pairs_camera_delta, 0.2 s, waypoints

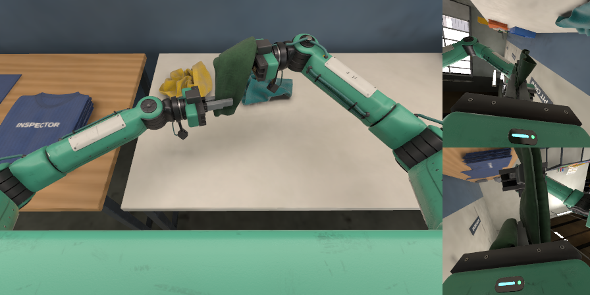R 8 -209 538, -97 19 -13, 23 82 -53, 6. L 18 -132 598, 97 -20 13, -23 -79 56, 4. Base. Head 0 57. Camera 664, 0 -54 -84

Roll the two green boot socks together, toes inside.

R: position x=+0 y=+9 z=+12 rotation rx=+0.3 ry=+0.1 rz=-0.2 grip=-1 | L: position x=+7 y=+29 z=-27 rotation rx=-8.1 ry=+1.7 rz=-1.1 grip=-4 | base forward=+0 left=+0 turn_left=+0.0
